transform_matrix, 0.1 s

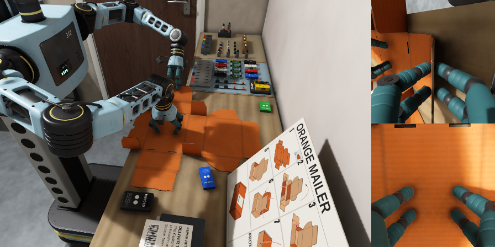R 449 -26 23, 0 25 -97, 100 -1 0, 49, tips 18 -33 131, 19 33 131, -19 33 131, -19 -33 131. L 433 208 50, -1 -67 -74, 1 74 -67, 1, tips 19 8 131, 19 -9 131, -19 -10 131, -19 11 131. Base. Camera 612 -686 634, -11 74 -66, 99 14 0
right matrix: 0.009 1.000 0.002 0.449 0.968 -0.009 0.250 -0.026 0.250 0.000 -0.968 0.023; gripper: 0.049; thumb: 0.018 -0.033 0.131; index: 0.019 0.033 0.131; middle: -0.019 0.033 0.131; ring: -0.019 -0.033 0.131
left matrix: -1.000 0.008 -0.007 0.433 0.011 0.743 -0.669 0.208 0.000 -0.669 -0.743 0.050; gripper: 0.001; thumb: 0.019 0.008 0.131; index: 0.019 -0.009 0.131; middle: -0.019 -0.010 0.131; ring: -0.019 0.011 0.131
base: 0.000 0.000 0.000

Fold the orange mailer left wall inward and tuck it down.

right matrix: 0.008 1.000 0.005 0.449 0.966 -0.009 0.257 -0.027 0.257 0.003 -0.966 0.014; ring: -0.019 -0.037 0.132
left matrix: -1.000 0.007 -0.008 0.434 0.011 0.795 -0.606 0.204 0.002 -0.606 -0.795 0.059; gripper: 0.000; thumb: 0.019 0.008 0.130; index: 0.019 -0.008 0.131; middle: -0.019 -0.005 0.131; ring: -0.019 0.007 0.131
